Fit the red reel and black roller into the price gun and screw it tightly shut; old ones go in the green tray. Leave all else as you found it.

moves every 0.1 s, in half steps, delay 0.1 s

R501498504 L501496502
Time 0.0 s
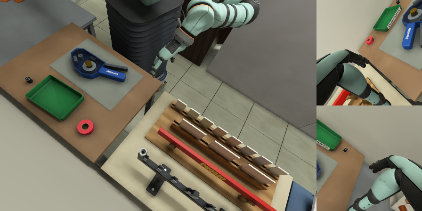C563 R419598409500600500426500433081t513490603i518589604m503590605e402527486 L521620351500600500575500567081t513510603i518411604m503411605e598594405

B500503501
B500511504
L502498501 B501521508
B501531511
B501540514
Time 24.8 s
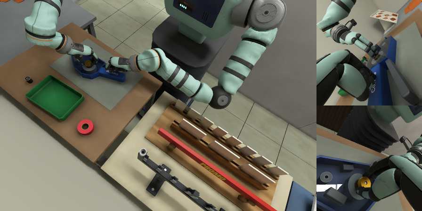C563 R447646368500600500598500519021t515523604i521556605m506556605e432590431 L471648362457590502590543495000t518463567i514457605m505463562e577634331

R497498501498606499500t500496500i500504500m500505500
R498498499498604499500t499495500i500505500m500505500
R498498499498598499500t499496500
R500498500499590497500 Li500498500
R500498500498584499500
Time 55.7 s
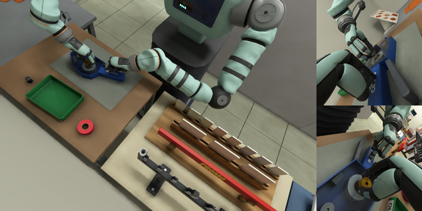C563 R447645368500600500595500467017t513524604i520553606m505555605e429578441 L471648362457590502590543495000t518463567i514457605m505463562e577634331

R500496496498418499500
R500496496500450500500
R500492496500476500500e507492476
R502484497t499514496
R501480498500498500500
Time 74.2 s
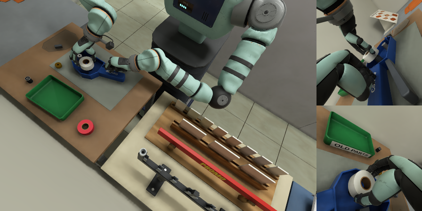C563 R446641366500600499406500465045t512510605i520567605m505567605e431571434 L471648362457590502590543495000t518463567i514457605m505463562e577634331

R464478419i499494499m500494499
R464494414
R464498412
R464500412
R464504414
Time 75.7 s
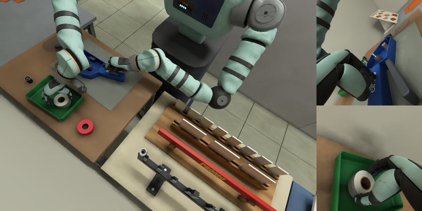C563 R429652327500600500406500465046t512509605i520568605m505568605e441584406 L471648362457590502590544495000t518463567i514457605m505463562e577634331

R500502500t500499500i500502500m500502500
Rt500498500i500503500m500503500
Rt500497500i500503500m500504500 Li501505498
R500496500m500502500
R500488500
R503476499m501500500
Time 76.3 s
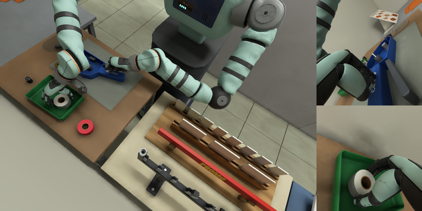C563 R429652327501600500406500465054t512506605i520572605m504573605e441584406 L471648362457590502590544495000t518463567i514457605m505463562e577634331

R511464490e505476491
R522458478
R542472460
R559492442
R566502434t500501500
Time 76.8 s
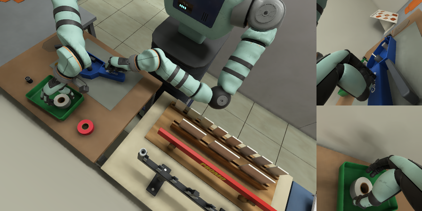C563 R434644322501600500406500465054t512505605i520573605m505572605e444580402 L471648362457590502590543495000t518463567i514457605m505463562e577634331

R568504435
R565504440
R555504449
R536506466
R520508482
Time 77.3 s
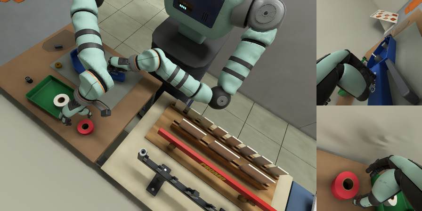C563 R452646305501600500406501465054t512506605i520573605m505572605e460584385 L471648362457590502590544495000t518463567i514457605m505463562e577634331

R508506493
hold
hold
hold
R500504500
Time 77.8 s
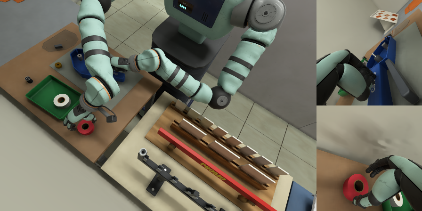C563 R455647302500600500406500465054t512506605i520573605m505572605e464586383 L471648362457590502590544495000t518463567i514457605m505463562e577634331

R498512499
R498518499
R498520499t500502500i500497500m500498500
R499518502t500503500i500498500
R499514502t501508499i499495500m500496499
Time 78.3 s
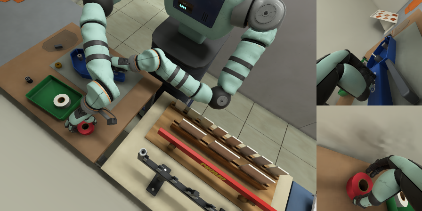C563 R455651302501600500406500465052t512507605i520571605m505572605e465588382 L471648362457590502590544495000t518463567i514457605m505463562e577634331

R499508502t500501500i500499500m500499500
Rt500506500i500496500m500496500
Rt500510500i500494500m500494500
Rt501511499
R500498500t501514498i499493499m500494498
Rt501514498
Rt501517497i499490499m500491498
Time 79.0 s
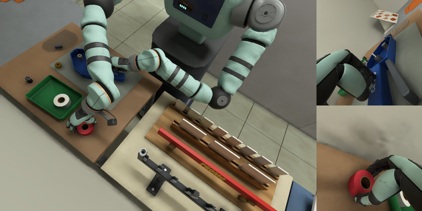C563 R455653302501600500406500465045t513511605i520568605m505569605e466589382 L471648362457590502590544495000t518463567i514457605m505463562e577634331

hold
hold
R499488502
R499474502
R499454506e488468505
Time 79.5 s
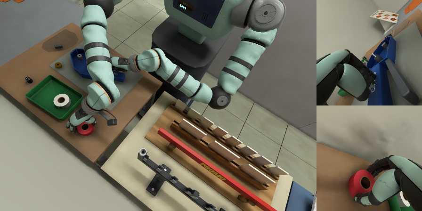C563 R455652302500600500406500465044t513511604i520568605m505568605e466589382 L471648362457590502590544495000t518463567i514457605m505463562e577634331

R498440515e476456514
R494446543
R490464568
R488482588
R488494597
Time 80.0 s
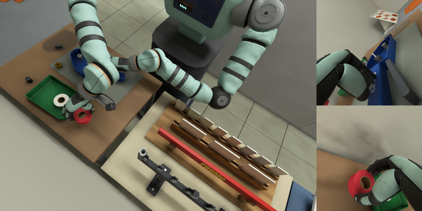C563 R454640311500600499406500465044t513511604i520568605m505568605e455578390 L471648362456590502590544495000t518463567i514457605m505463562e577634331

R486498600
R486500600503500499500
R488502600
R488500600
R487500599
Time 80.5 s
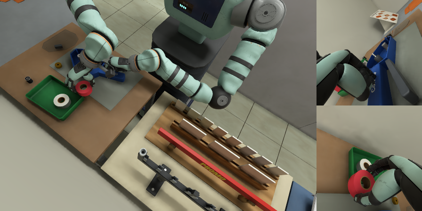C563 R450639338500600499407499464044t513511604i520568605m505568605e439572410 L471648362457590502590544495000t518463567i514457605m505463562e577634331

R488500597
R489500591
R489500582
R494500559
R496500535
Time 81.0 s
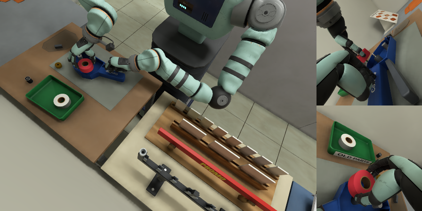C563 R447639364500600499407500464044t513511604i520568605m505568605e432569431 L471648362457590502590544495000t518463567i514457605m505463562e577634331

R498500515
hold
hold
R500498500
hold
R502504501
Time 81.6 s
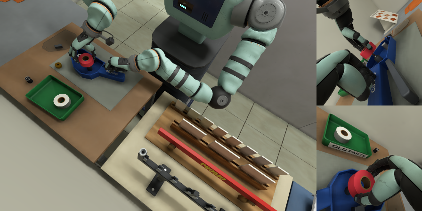C563 R446639368500600500406500465044t513511604i520568605m505568605e431568436 L471648362457590502590543495000t518463567i514457605m505463562e577634331

R502512501
R502520501e501506491
R500528500
R500532500
R500532500
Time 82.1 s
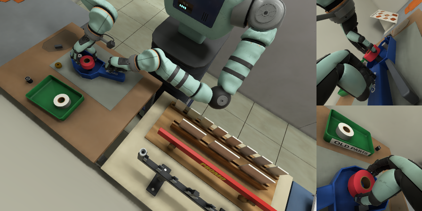C563 R447644369500600500406500465044t513511604i520568605m505568605e431570434 L471648362457590502590544495000t518463567i514457605m505463562e577634331

R500528500
R502520501
R502514501t501509500i499495500m500496500
R500506500t499500500i500499500m500499500
Rt500499500i500501500m500501500
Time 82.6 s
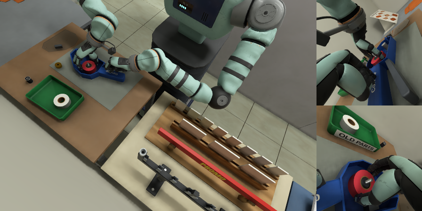C563 R447651369500600500406500465045t513511604i520568605m505568605e431575432 L471648362457590502590543495000t518463567i514457605m505463562e577634331

Rt500499500i500502500m500502500
Rt500499500i500503500m500502500
Rt500498500i500503500m500503500
Rt500497500i500503500m500503500
R500494500m500502500
R500482500t500499500
R499470502500494500500
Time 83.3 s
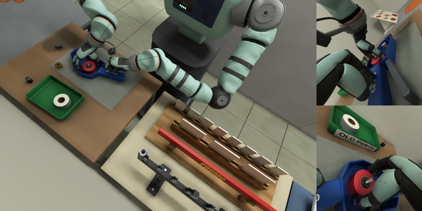C563 R447651369500600500406500465054t512506605i521573605m505572605e431575433 L471648362457590502590543495000t518463567i514457605m505463562e577634331

R495458504500486500500
R491460508500478500500t500506500i499494500m500494500
R488472512500472500500t500511500i499489500m500489500
R487484514500468500500t500512500i500488500m500488500
R486490513500466500500t500504500i500496500m500496500
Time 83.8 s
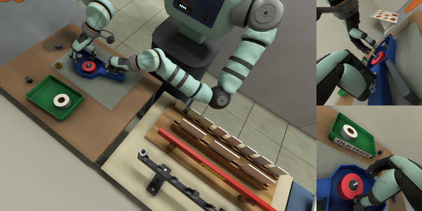C563 R445642371500600500413500450045t512510605i520568605m505568605e430569442 L471648362457590502590544495000t518463567i514457605m505463562e577634331

R486494513500466500500t501504499i500498499m500498499
R487496514500466500500t501500500i500497500m500498500 Li500504498
R487498514500466500500t500504500i500496500m500496500
R487498511500466500500t500501500i500499500m500499500
R487498511500466500500t500507499i500498499m500498499
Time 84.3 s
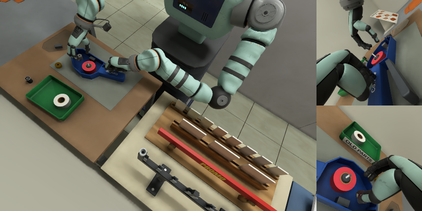C563 R442641374500600500432500427031t513517604i520561605m505561605e431568456 L471648362457590502590543495000t518463567i514457605m505463562e577634331

R486498513500468500500t500501500i500499500m500499500
R487500514500468500500t500503500i500498500m500498500
R487500514500466500500t500508498i499495499m500496499
R487500514500466500500t500500501i500500501m500500501
R488502512500466500500t500498501i500501501m500501501
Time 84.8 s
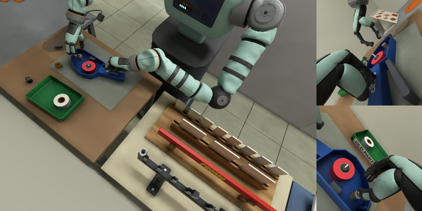C563 R437641378500600500462500408022t513523604i520557605m505557604e433566465 L471648362457590502590543495000t518463567i514457605m505463562e577634331

R488506509500470500500e504490509
R492512507500480500500t500498500
R496512502500490500500
R499506502500496500500
hold
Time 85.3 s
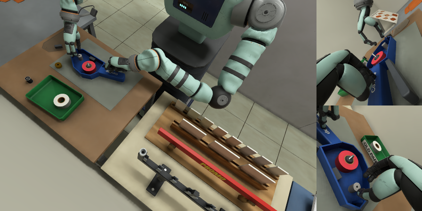C563 R435644380500600499483499401025t513521605i520558606m505558605e434564468 L471648362457590502590543495000t518463567i514457605m505463562e577634331

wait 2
R501498498
hold
R504498498
Li500503498
hold
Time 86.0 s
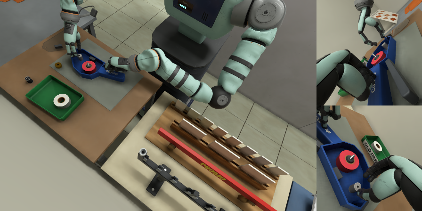C563 R435644380500600499484499401025t513521604i520558606m505558605e434565468 L471648362457590502590543495000t518463567i514457605m505463562e577634331

hold
R501506498
R503516499
R503522499503500499500
R502524501t500503500i500496500m500497500
R500520500i500497499m500498499
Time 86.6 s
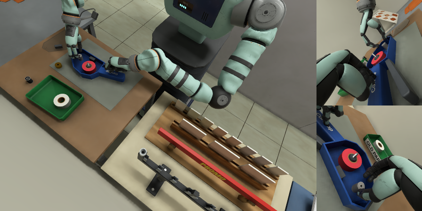C563 R435647380500600500484500401025t513521604i520558606m505558605e433566466 L471648362457590502590543495000t518463567i514457605m505463562e577634331

R500516500t501509498i500495498m500496498
Rt500501500i500499500m500499500
R501500498t500505499i500497500m500498500
Rt500509497i499495499m500496499
Rm500495498
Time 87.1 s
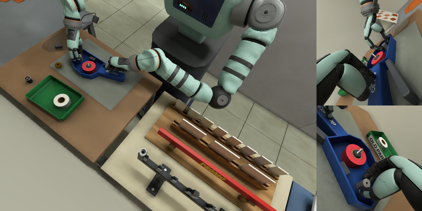C563 R435651380501600500484500401016t513525604i520554605m505555605e432568465 L471648362457590502590543495000t518463567i514457605m505463562e577634331

Rt501513496i499494498m500494498
Rm500496499
Ri500494498m500496499
Rt501512496m500496499
Rt501513496i499494499m500495499
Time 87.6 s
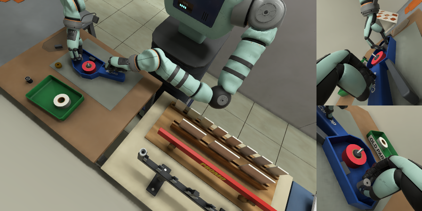C563 R435651380501600500484500401010t513528603i520551604m505551604e432568465 L471648362457590502590543495000t518463567i514457605m505463562e577634331

hold
R501492498m499495498
R501482498 Li500503499
R497466494
R489448482t501510497m500496498
